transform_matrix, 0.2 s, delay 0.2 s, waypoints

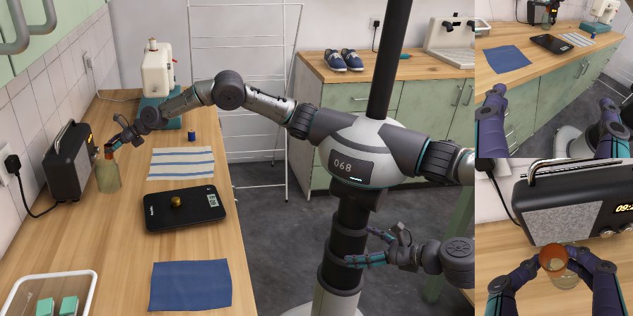R 388 -612 152, 53 -64 -56, -77 -64 0, 17, tips 0 -14 95, 8 13 96, -8 15 96. L 332 120 163, -4 -93 -36, -99 0 10, 83, tips 0 50 96, 8 -49 97, -8 -49 97. Camera 898 252 671, -68 -53 -51, -61 79 0
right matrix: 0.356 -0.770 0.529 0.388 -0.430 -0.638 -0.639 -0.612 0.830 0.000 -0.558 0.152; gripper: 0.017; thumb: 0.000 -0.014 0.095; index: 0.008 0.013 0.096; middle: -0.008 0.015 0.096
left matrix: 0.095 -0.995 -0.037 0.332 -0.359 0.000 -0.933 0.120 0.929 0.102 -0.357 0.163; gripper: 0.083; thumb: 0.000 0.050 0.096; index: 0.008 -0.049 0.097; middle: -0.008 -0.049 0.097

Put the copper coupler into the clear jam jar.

right matrix: 0.352 -0.776 0.524 0.391 -0.433 -0.631 -0.644 -0.635 0.830 0.000 -0.558 0.148; gripper: 0.003; thumb: 0.000 0.001 0.088; index: 0.008 0.001 0.091; middle: -0.008 0.002 0.092
left matrix: 0.095 -0.995 -0.037 0.332 -0.359 0.000 -0.933 0.120 0.929 0.101 -0.357 0.162
